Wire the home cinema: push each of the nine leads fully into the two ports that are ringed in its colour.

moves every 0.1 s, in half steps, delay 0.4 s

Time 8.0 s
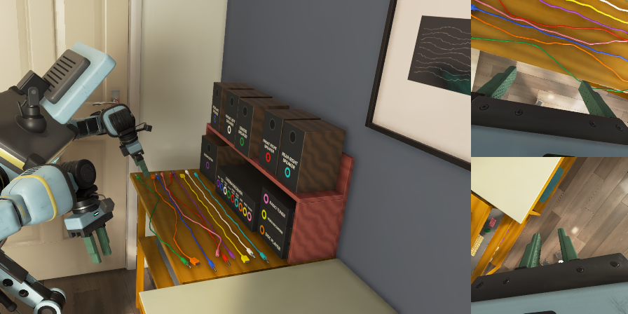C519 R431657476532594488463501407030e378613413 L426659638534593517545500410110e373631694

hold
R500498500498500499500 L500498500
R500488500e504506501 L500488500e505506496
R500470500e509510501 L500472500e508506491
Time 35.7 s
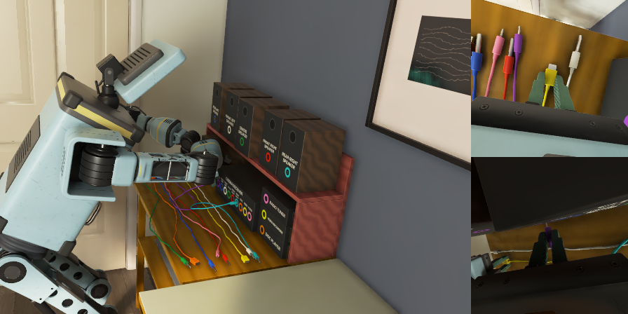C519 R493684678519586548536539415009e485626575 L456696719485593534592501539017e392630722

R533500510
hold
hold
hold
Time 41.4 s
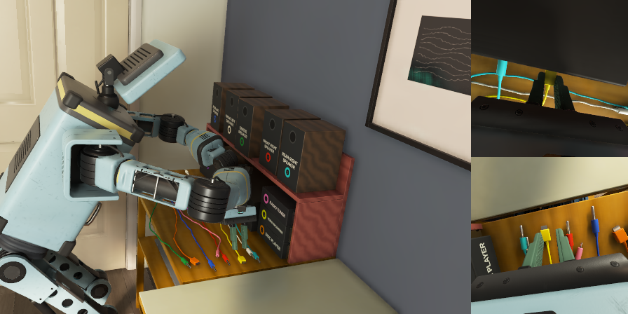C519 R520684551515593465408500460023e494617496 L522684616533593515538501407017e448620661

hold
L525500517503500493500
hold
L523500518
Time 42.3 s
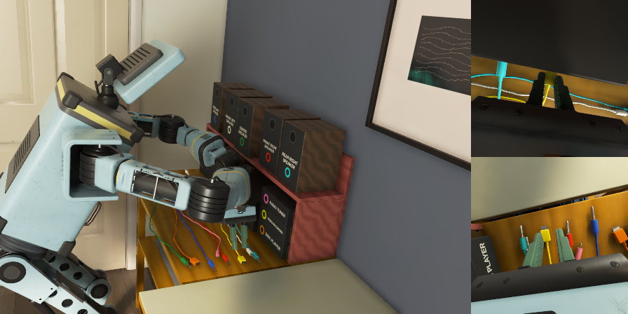C519 R520684551515593465408500460023e494617496 L523684616532593515538501408017e449621659

R503498508 L493498495
R501496507 L486480498501498498500e500480509
R503496508 L473466506500494500500
R504498511 L456464531500484500500
R503498512 L441474555500472500500
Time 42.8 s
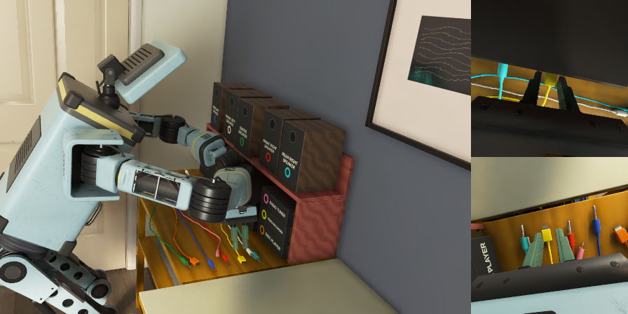C519 R521684552515593465408500460023e494617497 L523684616532594514539501408028e449621660

R504494515 L434484572500466500497
R506494516 L432492577500464500500e469486576
R507494514 L432498582502462501500e467488571
R505494513500502500500 L434500583502462501500e464494569
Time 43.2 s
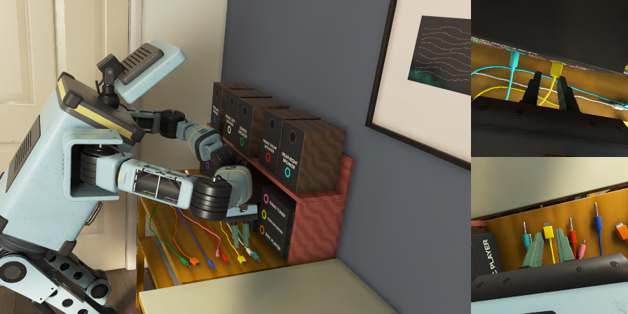C519 R522683553515593465408500460023e495617498 L517679618532593516544501410028e448616666

R506496516 L436500583499462502500e459498569
R507494518500500500497 L436498583499462502500e456500566
R508492521500500500497 L436500583502462501500e454498561
R508494521 L434502583502462501497e450500559
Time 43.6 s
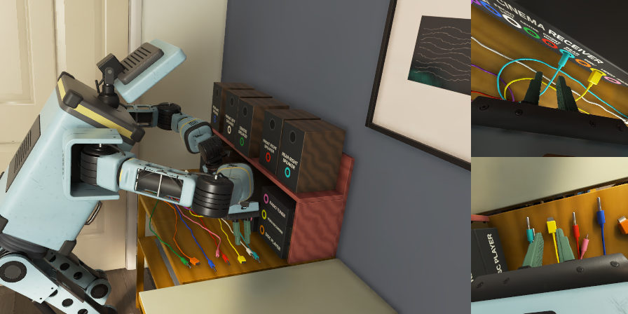C519 R523682557515593465408500461023e496616502 L501676637526593526569501427025e439613686

R507496518 L436500581500462500500e447498558
R507496518 L436500582500462500500e444500554
R507496518 L436500582502462501500e440500553
R507498518 L435502581501462503500e437502549
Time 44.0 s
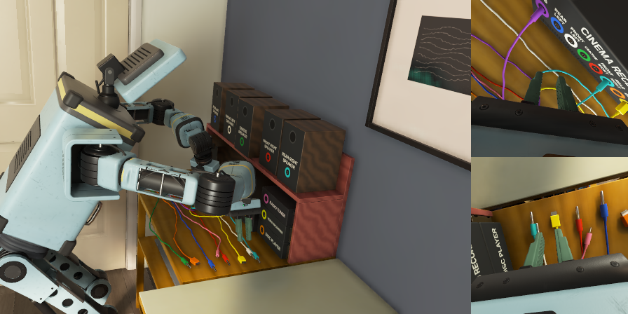C519 R524681560514593465408499461020e497616505 L488676653519593531584501446025e432613697

R506502516 L437502580500462500500e434500546
R504502515501502498500 L437502580500462500500e428500545
R505506513 L435502579500464500500e426502540
R506506511 L435502579502464501497e426500536
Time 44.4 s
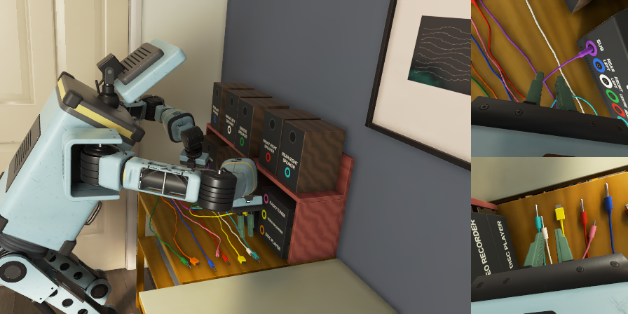C519 R526680565514593465408499461020e498616511 L472676673508593536597501476022e415613712

R504508506 L435506579502462501497e426500531
R501510503 L435508579500462500500
R499510502 L440514574499466502500
R499510502 L446522564501470503500
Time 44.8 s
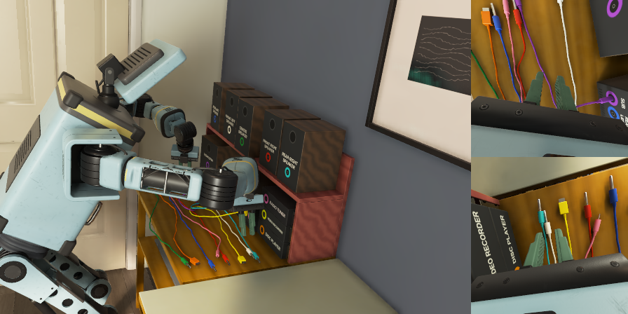C519 R527681568515593465407500462020e499616514 L458676690498593537600500504022e399613721

R500510500 L464530543502480501500
L482532521500490500500
R501504498 L494522508500496500500
R500502500
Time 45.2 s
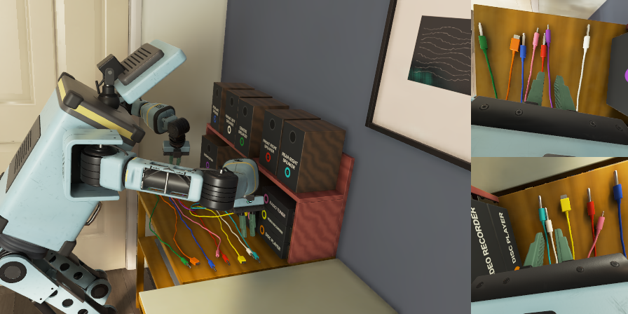C519 R528682569515593465407500462020e499617514 L446678705489593535596501528019e387614725

hold
hold
hold
R493510521499500502494 L509512480500500500496
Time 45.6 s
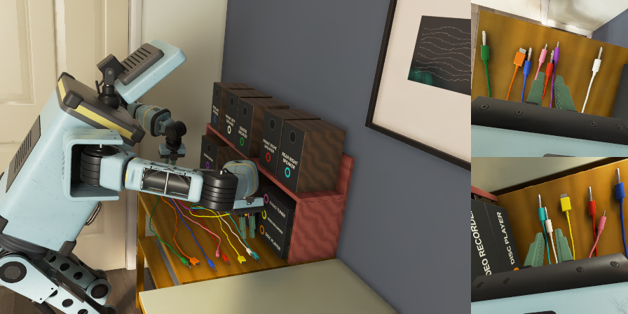C519 R528684569515593465407500462020e499618514 L441684712485593534592501538019e381617726

R485522544499500502489 L516524459500498500493e538504492
R482528551 L519528451
R482528547502502501500 L516526457
R488530528 L509530474
R496530509 L504530491
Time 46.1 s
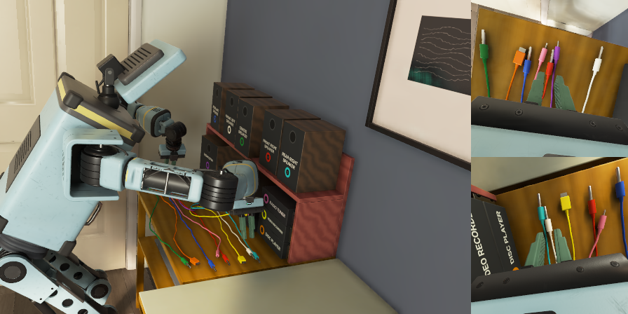C519 R526685572514593465408499462008e500620519 L442686708485593534592501538012e385617725

R500526500 L501524498
R500518500 L500518500
hold
L500502500
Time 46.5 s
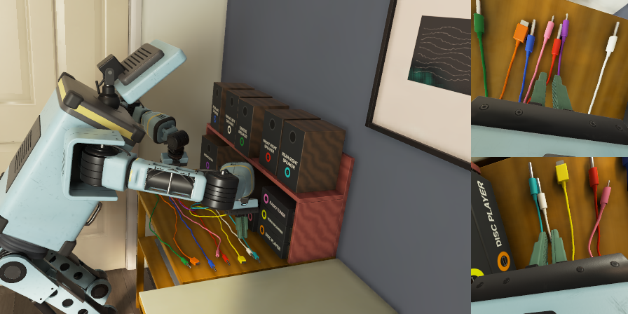C519 R523692580513593465407499463008e500624525 L444692701485593535592501539012e391621723

hold
hold
hold
R504502502499500497519 L502500501500498500511
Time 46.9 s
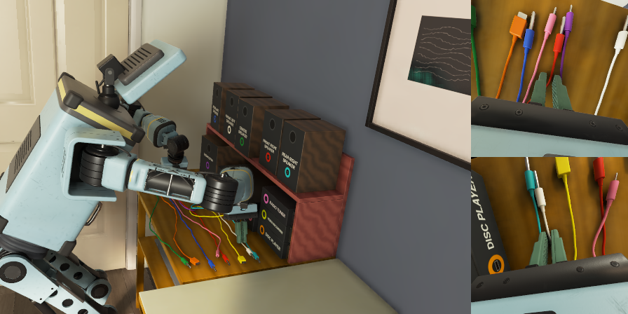C519 R523695580513593465407499463008e499625525 L444696701485593534592501539012e391622723

R509502499499500497516 L501502503500498500523
R511502490 L501502503
R510502478 L503500503500500500495
R507500473 L500500511
R508500471500500500495 L492500518500500500495
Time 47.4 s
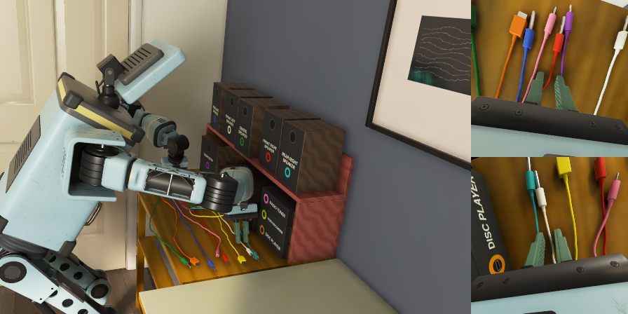C519 R524695580514593465407500463024e499625526 L445695701485593534592501540028e392622723

R508500471 L490500524
R507500473 L490500524500500500495
R509500474e498490480 L490500524
R508500475 L490500524
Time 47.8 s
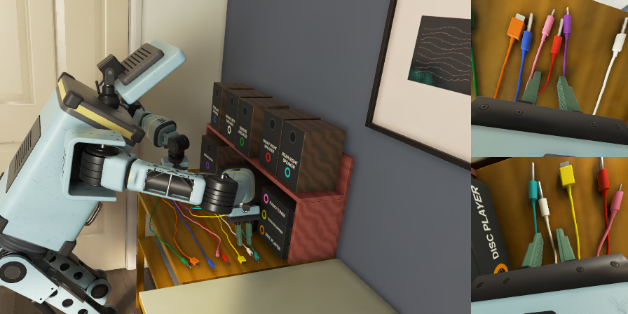C519 R526695575514593465407500463019e499624521 L444696704484593534592501540025e390622724

R510500478 L490500524
R507502479 L488502523
R506502485 L490500524
R503504493498500499481 L491500520
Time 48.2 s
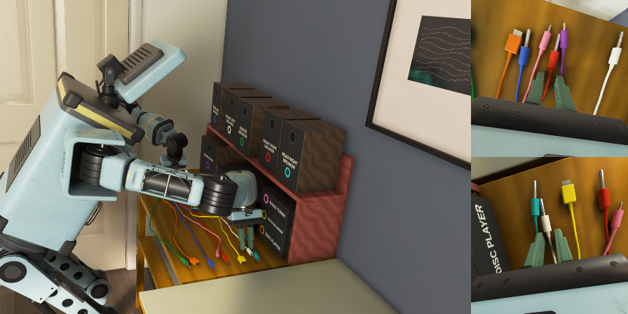C519 R528695569514593465407500463019e499623517 L442695708485593534592501540020e387621725

L496504514
R503506499500500500500 L499506506
hold
R502506501
